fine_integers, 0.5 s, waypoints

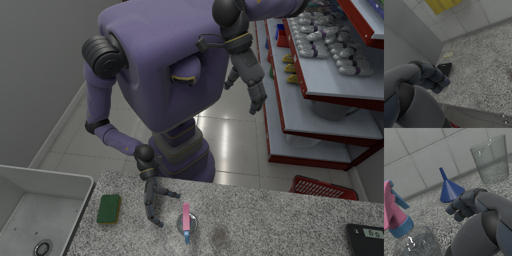R 474 -331 83, 83 32 -45, 36 -93 0, 83, tips 17 -11 104, 26 92 107, 7 92 107. L 443 -45 395, 0 0 -100, -100 0 0, 83, tips 17 11 104, 26 -92 107, 7 -92 107. Camera 671 -374 774, -48 35 -80, 61 79 -1
47410,-33099,8260,-24807,-4683,-15300,8260,1669,-1091,10419,2632,9182,10655,718,9182,10655,44338,-4479,39480,22217,-22202,-46,8260,1680,1079,10424,2632,-9182,10655,718,-9182,10655

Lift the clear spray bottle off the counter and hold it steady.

53265,-30747,5044,-24883,-4517,-15345,8260,1666,-1081,10422,2632,9174,10657,718,9174,10657,44355,-4508,39462,22212,-22206,-30,8260,1680,1079,10424,2632,-9182,10654,718,-9182,10654
